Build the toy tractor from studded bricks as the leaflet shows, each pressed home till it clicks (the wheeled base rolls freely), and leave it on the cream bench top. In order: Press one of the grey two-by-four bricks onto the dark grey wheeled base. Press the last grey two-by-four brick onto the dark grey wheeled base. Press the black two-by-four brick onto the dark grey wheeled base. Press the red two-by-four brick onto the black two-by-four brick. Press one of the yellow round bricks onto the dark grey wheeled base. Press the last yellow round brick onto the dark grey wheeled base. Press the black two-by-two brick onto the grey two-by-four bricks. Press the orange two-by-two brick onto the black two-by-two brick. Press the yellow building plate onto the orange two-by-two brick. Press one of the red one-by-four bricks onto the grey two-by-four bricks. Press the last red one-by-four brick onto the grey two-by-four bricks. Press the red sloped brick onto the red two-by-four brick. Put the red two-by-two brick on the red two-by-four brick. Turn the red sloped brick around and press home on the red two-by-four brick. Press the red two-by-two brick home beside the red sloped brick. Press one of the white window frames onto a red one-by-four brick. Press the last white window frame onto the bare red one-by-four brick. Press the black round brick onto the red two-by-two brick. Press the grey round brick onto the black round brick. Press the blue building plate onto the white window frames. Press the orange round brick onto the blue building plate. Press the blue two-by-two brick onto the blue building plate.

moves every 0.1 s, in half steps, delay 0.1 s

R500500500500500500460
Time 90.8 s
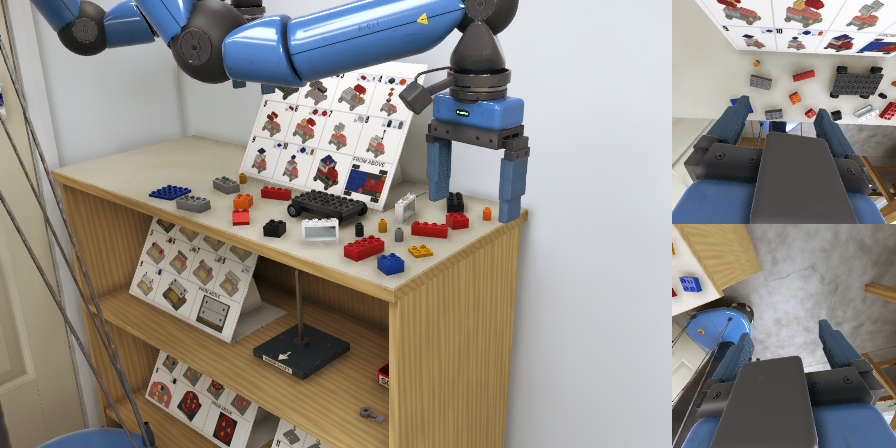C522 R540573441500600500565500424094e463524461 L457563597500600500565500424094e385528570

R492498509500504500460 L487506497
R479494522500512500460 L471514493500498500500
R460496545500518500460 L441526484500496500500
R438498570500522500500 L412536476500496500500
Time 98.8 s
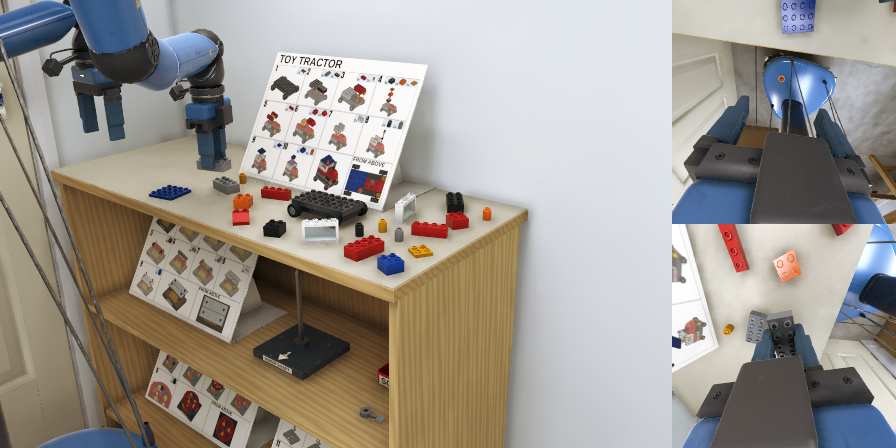C522 R437598586500600500465500406030e422532508 L385579574500600500572500430094e314532540

R602488454499426498500
R603494456499426498500
R601502457499426498500
R599510457499426498500
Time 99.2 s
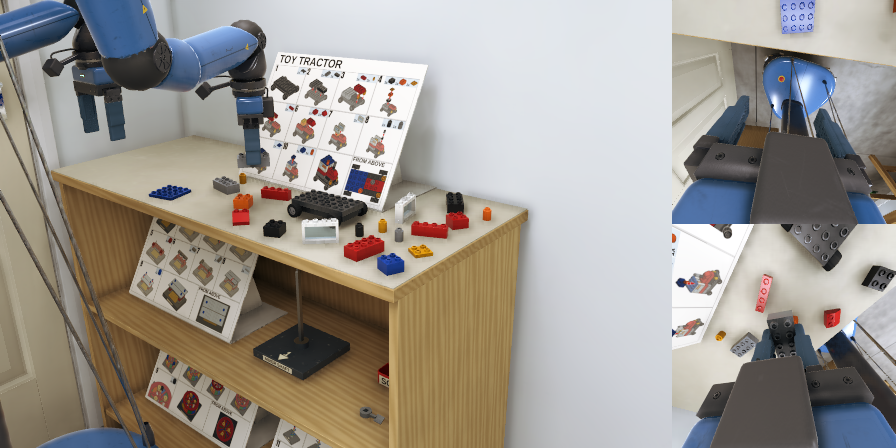C522 R460595576500600500520500402030e428533502 L385579574500600500572500430094e314532540

R591518460499430498500
R579524464500438500500
R555530476500452500500
R531534485502466499500
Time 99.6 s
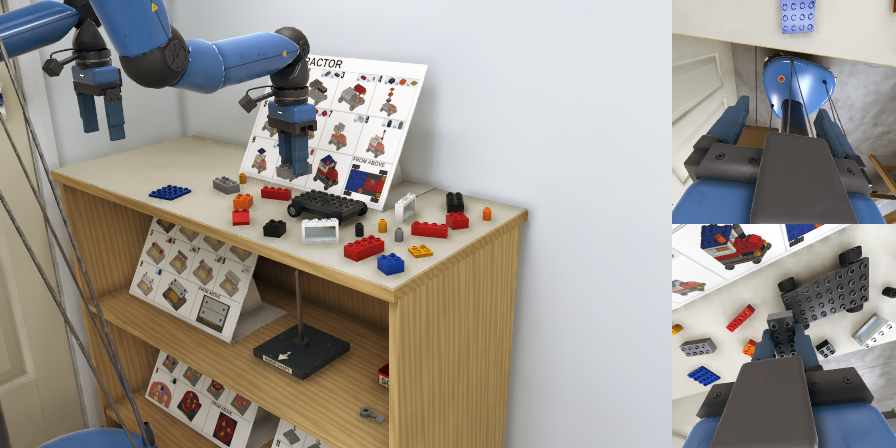C522 R480598567500600500566500425030e435532502 L385579574500600500572500430094e314532540

R513526494500482497500
R504516499
R498506501500498500500
hold
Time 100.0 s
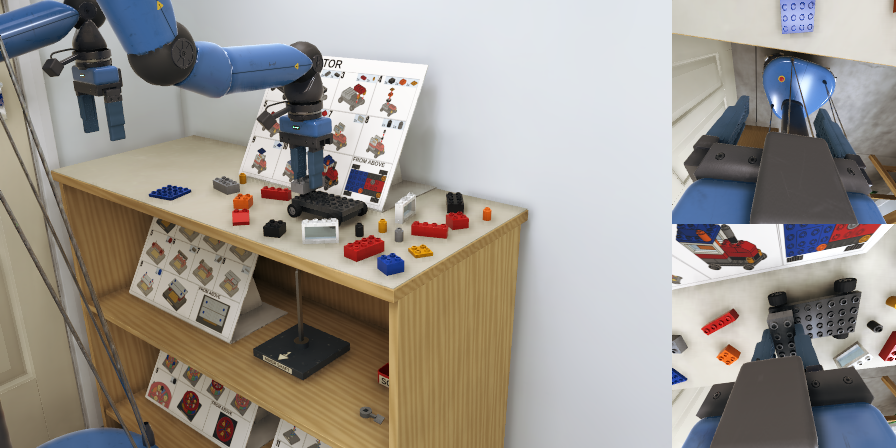C522 R484604565500600500577500436030e437531502 L385579574500600500572500430094e314532540

hold
hold
R500504500
R501510502502500499500
R501508502
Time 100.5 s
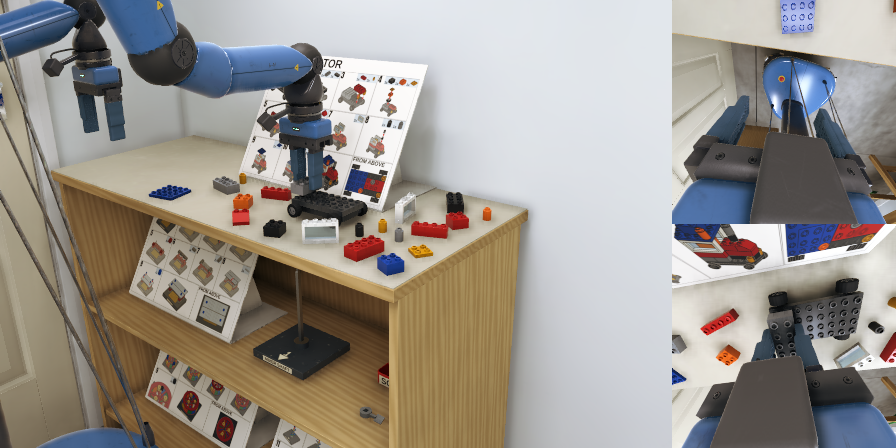C522 R484605565500600500577500437030e437531502 L385579574500600500572500430094e314532540

R500506500
hold
R500502500
R500502500
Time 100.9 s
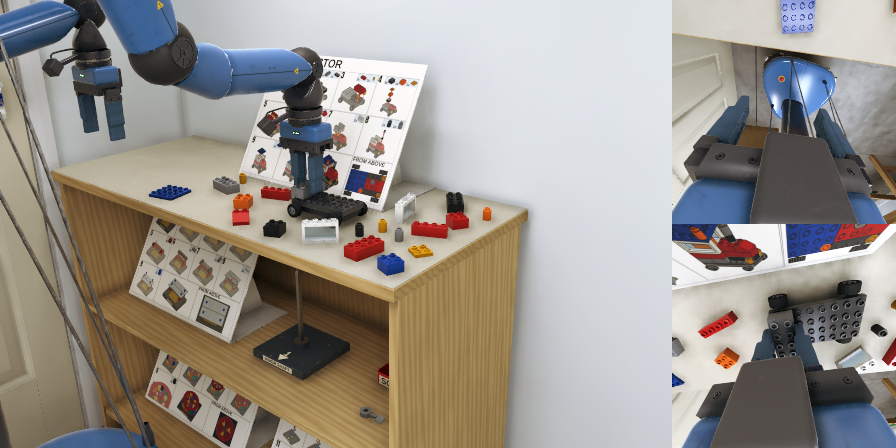C522 R484606565501600501578500437030e437531502 L385579574500600500572500430094e314532540

R499502498
R499504498
R499506498
R499516498
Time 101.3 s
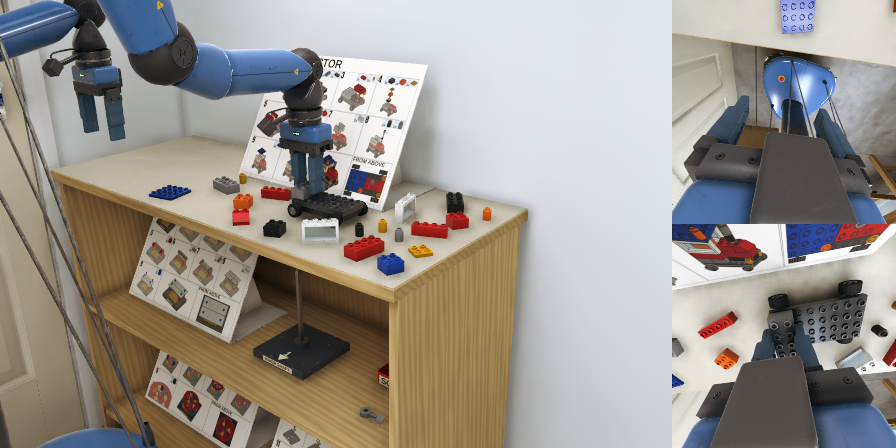C522 R484607565501600501578500437030e437531502 L385579574500600500572500430094e314532540

R499526498
R499534498
R499536498
R500536497
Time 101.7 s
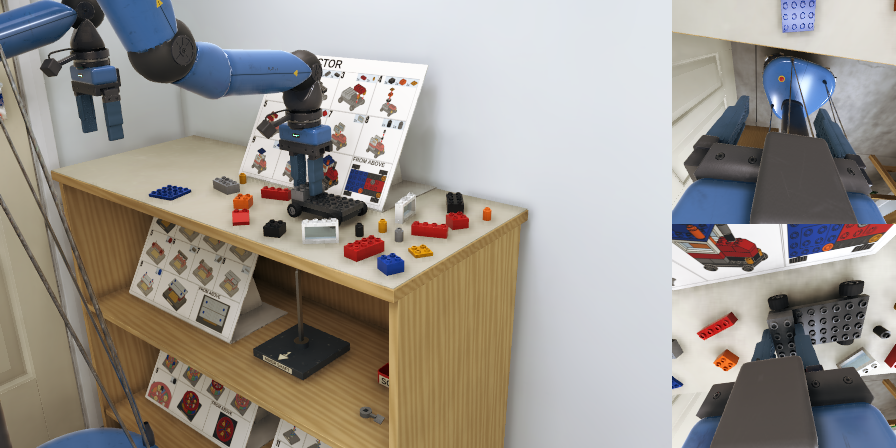C522 R484608565501600501578500437030e438530503 L385579574500600500572500430094e314532540

R502534496
R502518496
R500504497
R500500497
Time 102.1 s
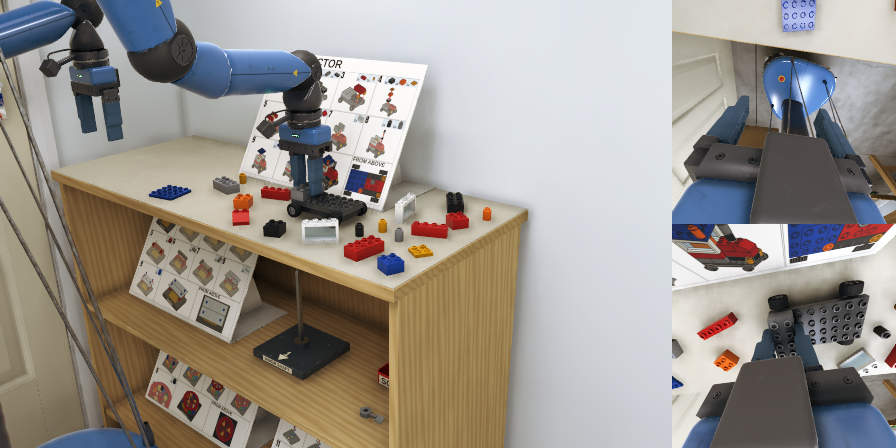C522 R484608566501600501578500437030e438531503 L385579574500600500572500430094e314532540

hold
hold
hold
hold
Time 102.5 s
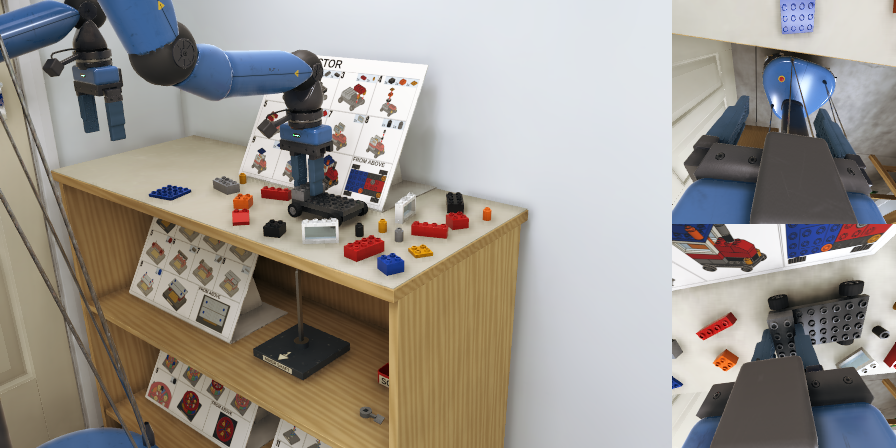C522 R484608565501600501578500437030e437531502 L386579574500600500572500430094e314532540

hold
hold
hold
hold
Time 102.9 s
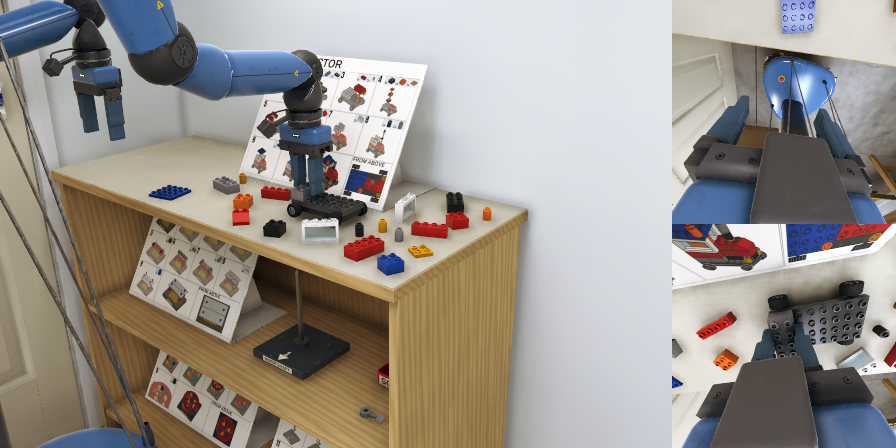C522 R484608565501600501577500437030e437531502 L385579574500600500572500430094e314532540

hold
R500500500500500500510
hold
hold
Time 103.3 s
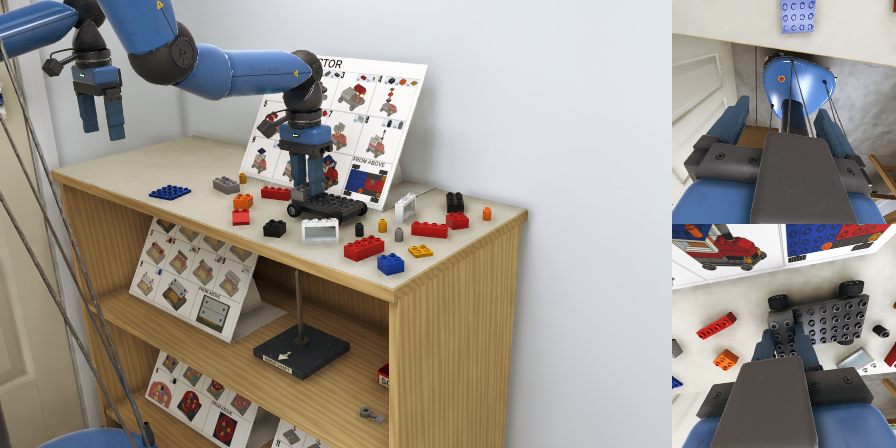C522 R484608565501600501577500437030e437531502 L385579574500600500572500430094e314532540

hold
hold
hold
R498490501
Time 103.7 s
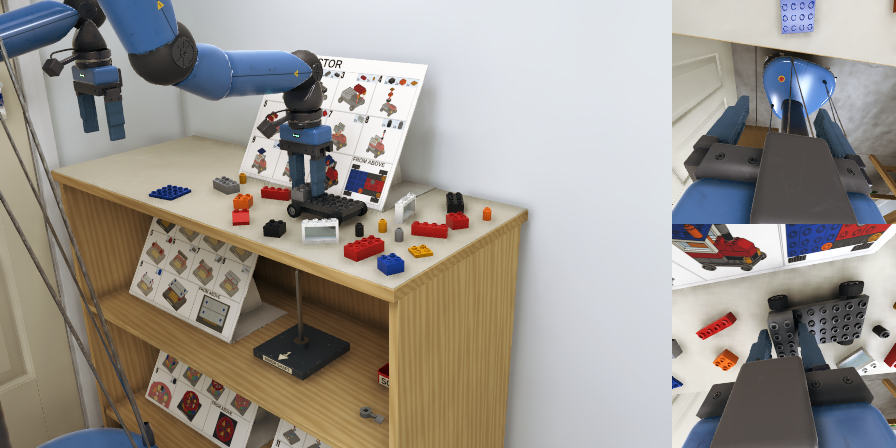C522 R484608565501600501577500437040e437531502 L385579574500600500572500430094e314532540

R498470501
R494442505500502500500
R483416514500504500500
R461408529498506501539
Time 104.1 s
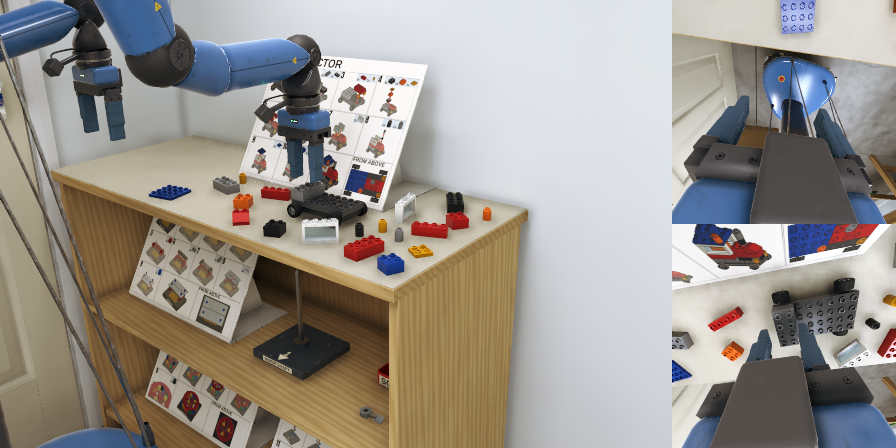C522 R484601566501600501577500436040e436532501 L385579574500600500572500430094e314532540

R438418547498510501500
R421436564500512500500
R410452573498512501500
R404464575498512501500
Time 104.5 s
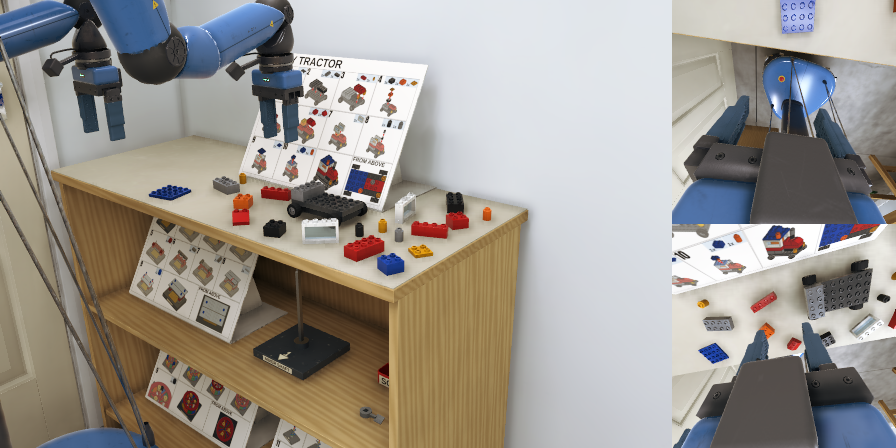C522 R469582577501600501572500430057e433531505 L385579574500600500572500430094e314532540

R404476575500512500500
R405488574501512502500
R408498571500512503500
R424510559501510502500
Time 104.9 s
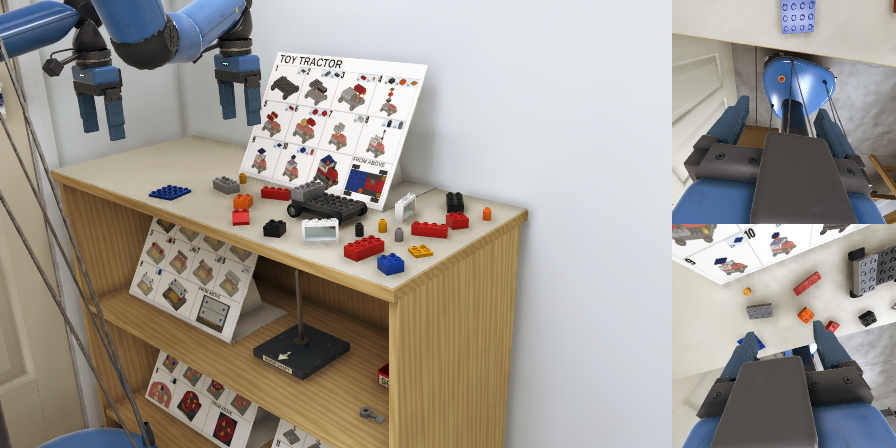C522 R448578594501600500565500424079e428527515 L385579574500600500572500430094e314532540

R449524541501508502500
R472528523
R489520509500502500500
R497512503
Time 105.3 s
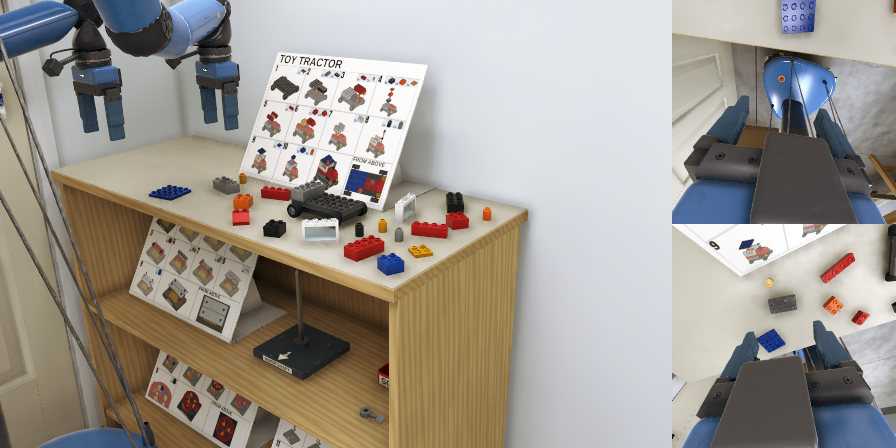C522 R437582602500600500561500421079e424523523 L385579574500600500572500430094e314532540

hold
hold
hold
R500504500 L500504500
R500514500e502516499 L500514500e500516500
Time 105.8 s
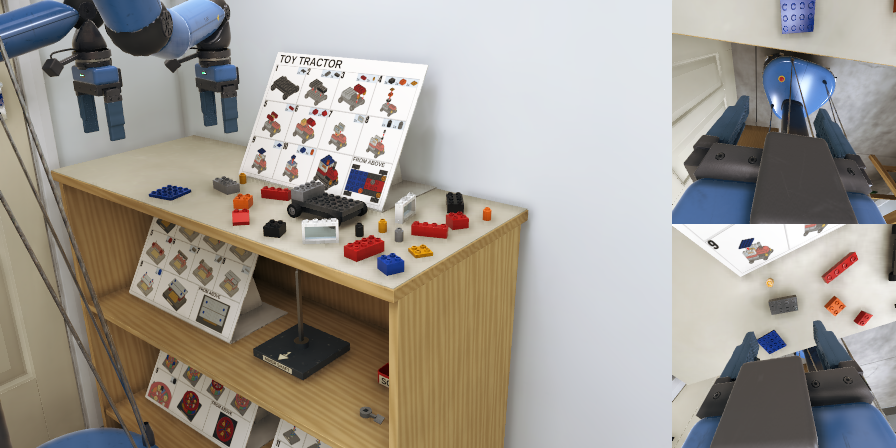C522 R437583602500600500561500421079e424523523 L385579574500600500572500430094e314532540

R502530499e502534499 L500530500e500532500
R502542499e502542499 L500542500e500542500
R500550500e500542500 L500552500e499540498
R498550501e500540500 L500550500e499540498
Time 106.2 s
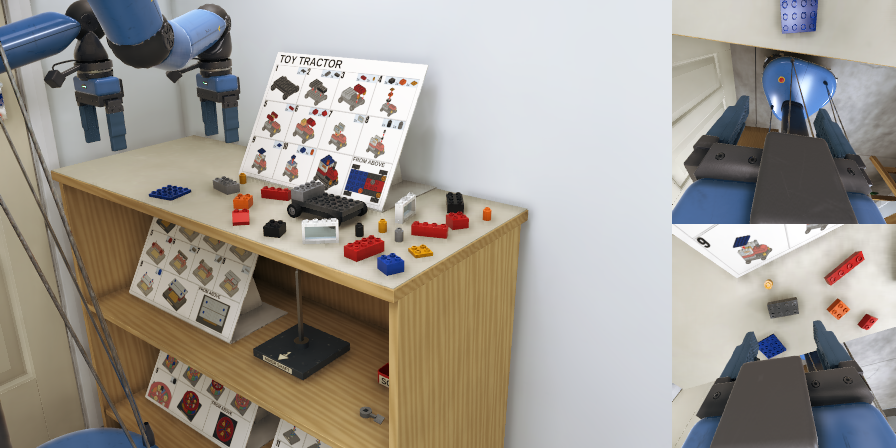C522 R437590602500600500561500421079e424529523 L385585574500600500572500430094e314538540

R500542500e500540500 L500542500e500540500
R500538500e500540500 L500538500e500540500
R500538500e500540500 L500538500e500540500
R500538500e500540500 L500536500e500540500
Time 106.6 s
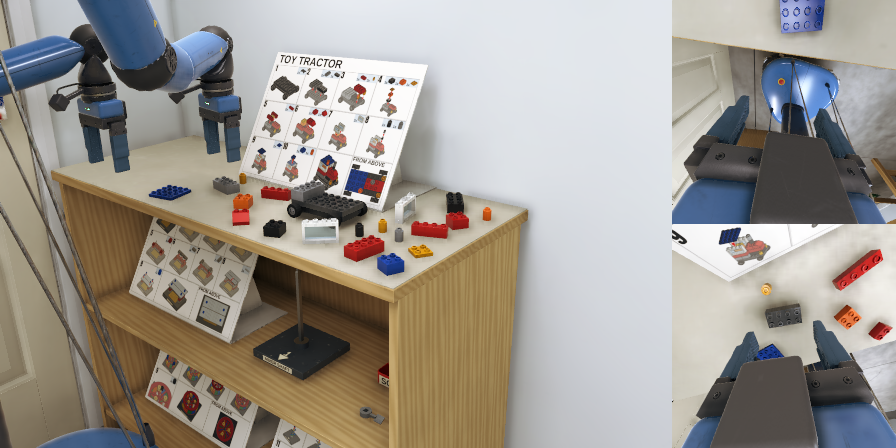C522 R437600602500600500561500421079e424538523 L385596574500600500572500430094e314547540

R500536500e499542498 L500536500e500540500
R500528500e500542497 L500530500e501542502
R499516498e500528497 L500516500e501528502
hold
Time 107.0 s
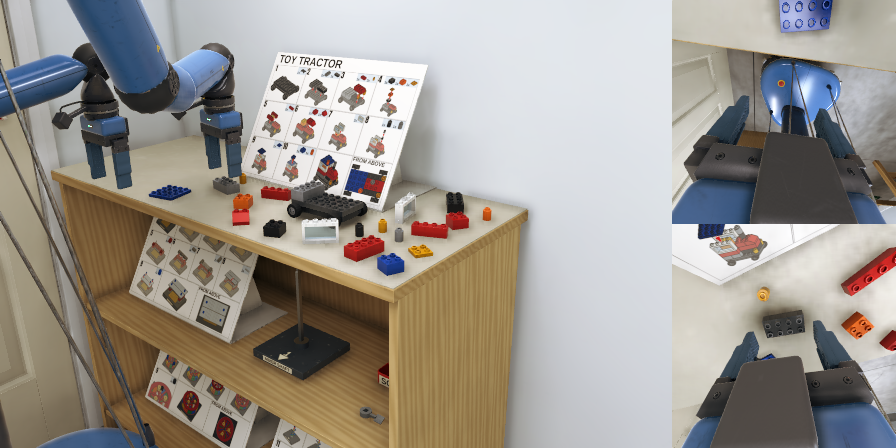C522 R437608602500600500561500421079e424547523 L385603574500600500572500430094e314556540

hold
R500500500
hold
hold
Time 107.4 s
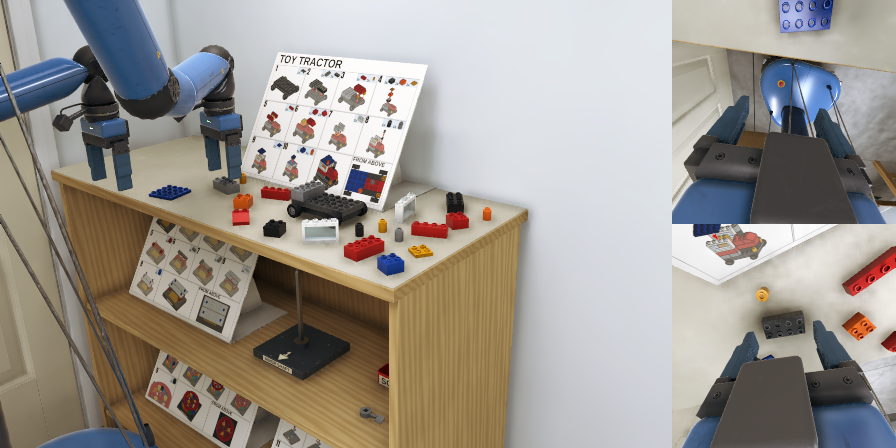C522 R437608602500600500561500421079e424548523 L385604574500600500572500430094e314557540

R500506500
R500512500
R502520499
R502524499
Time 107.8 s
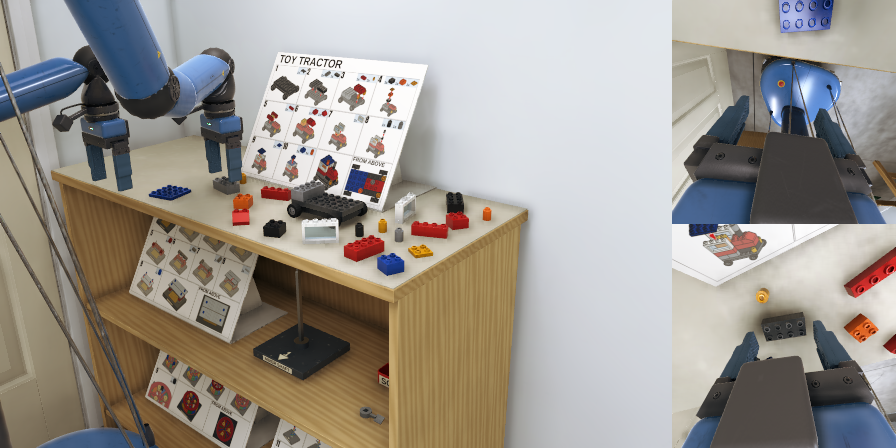C522 R437610602500600500561500421079e424548523 L385604574500600500572500430094e314557540

R500524500
R500520500501500502460
R500514500501500502460
R499508498500500500460
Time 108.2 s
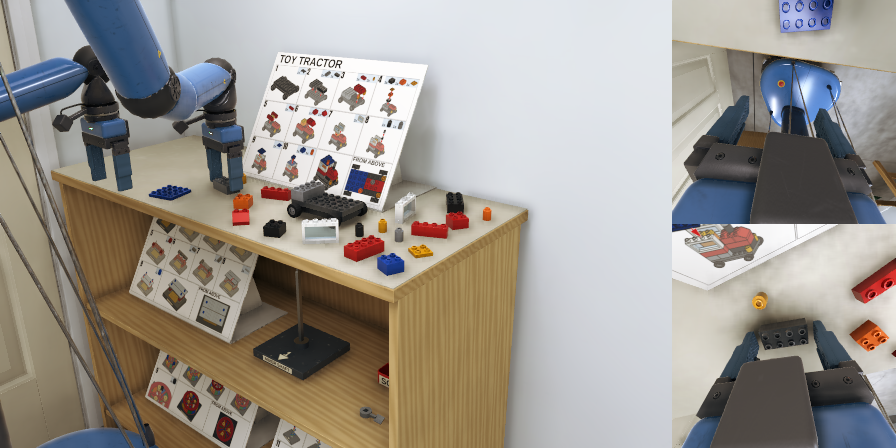C522 R438615602500600500561500421079e424548524 L385604574500600500572500430094e314557540

R500502500500500500460
R500500500500500500490
R500500500500500500490
R500500500500500500490
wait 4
R500478500
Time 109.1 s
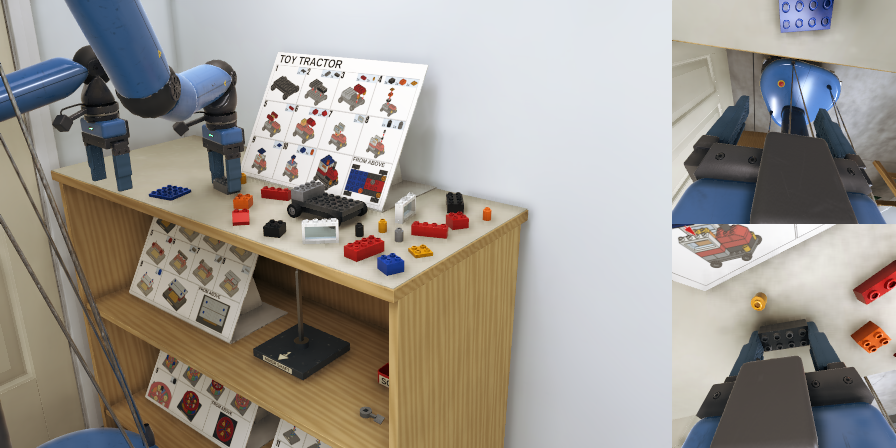C522 R438616602500600500561500421062e424548524 L385604574500600500572500430094e314557540

R500454500502498499500
R497438497500482500500
R498432494500462500500
R497442493500442500500
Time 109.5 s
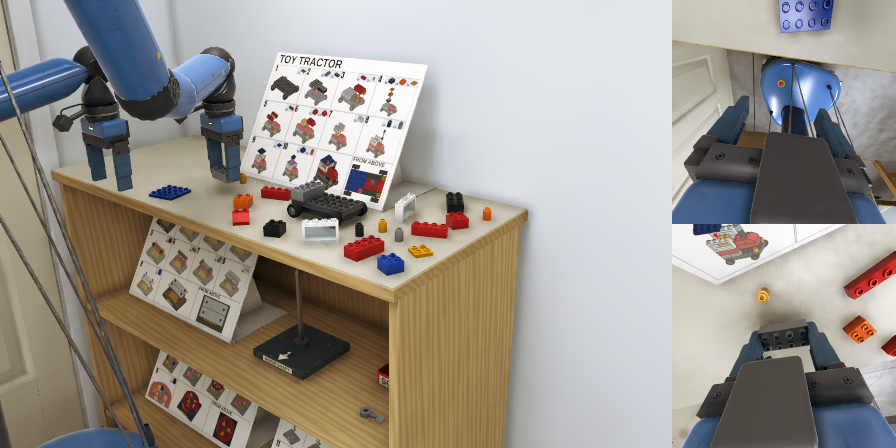C522 R437607602500600501565501424062e424548523 L385604574500600500572500430094e314557540

R496460488497428500500
R494472487497422500500
R494478487500420500500
R494482487500422500500
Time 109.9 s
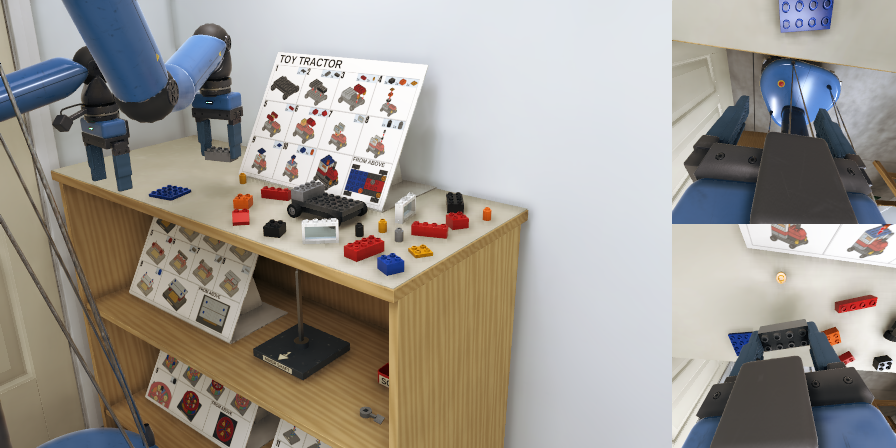C522 R437597599500600500594500466062e424549521 L385604574500600500572500430094e314557540

R496486488500428500500
R495492491500442500500
R498498494500456500500
R499502496500472500500
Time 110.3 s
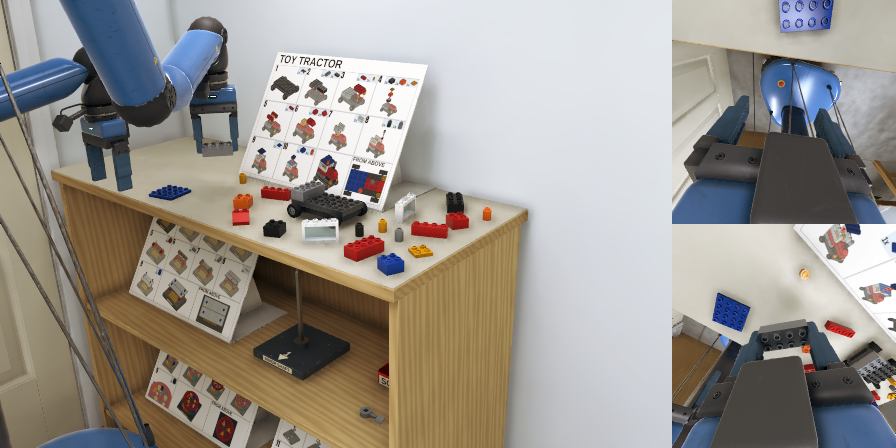C522 R435594597500600500598500519062e423551519 L385604574500600500572500430094e314557540

R500502497500486500500
R500502500
hold
hold
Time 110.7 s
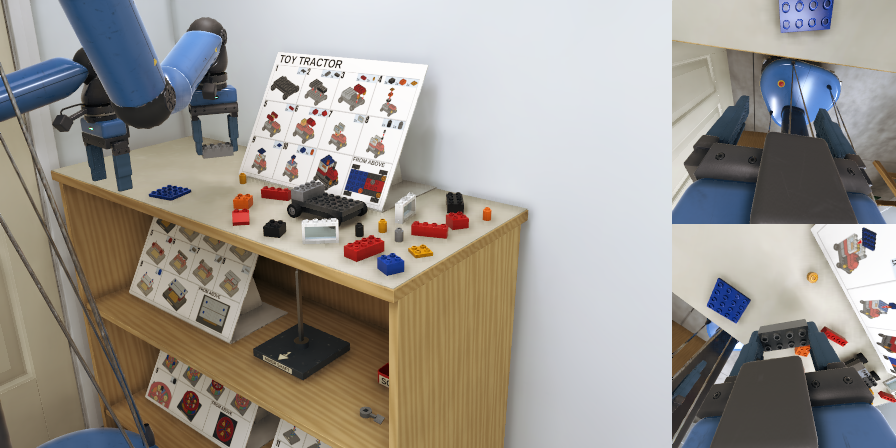C522 R435595596500600500595500532062e423551519 L385604574500600500572500430094e314557540

hold
B501494501
B504485504
B507474507
L506498495 B509464509
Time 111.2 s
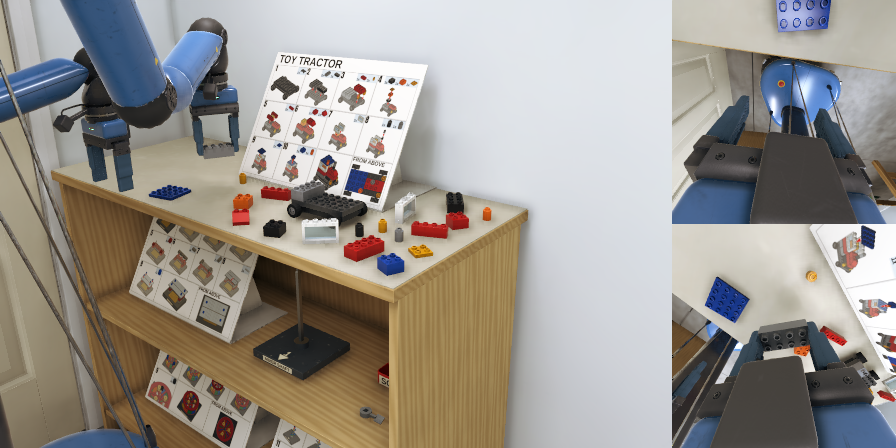C522 R436595596500600500595500533062e425551518 L387604573501600500572499431094e316557538

B511454511
B513447513
B514442515
B515439516
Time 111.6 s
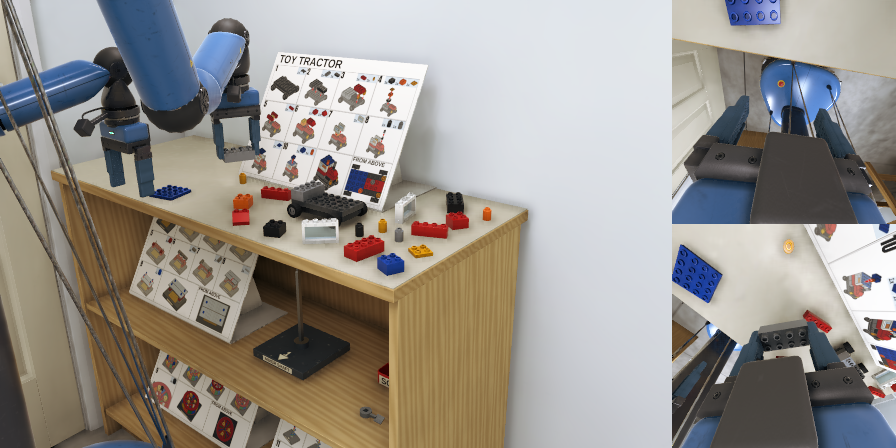C522 R450595586500600500593500536062e441551508 L401604562500600500574500433094e331557525

B516438516
B516438516
B515439515
B514443514
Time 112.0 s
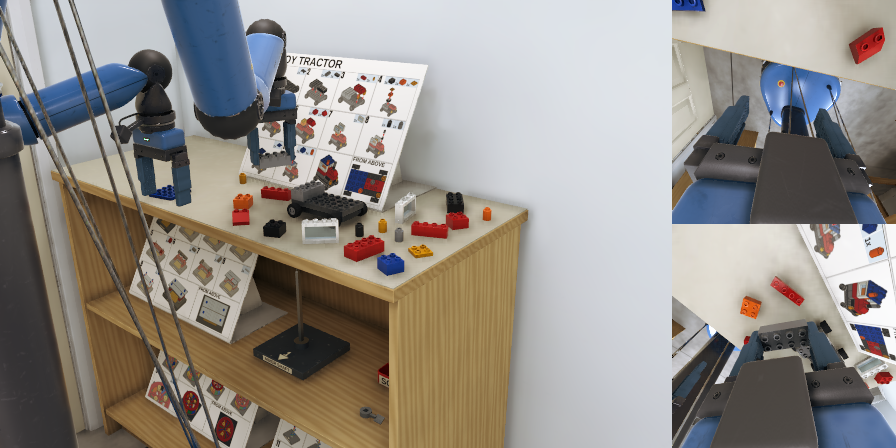C522 R469595574500600500592500540062e464551496 L421604548500600500578500437094e353557507

B513449513
B511456512
B509464510
B506474507
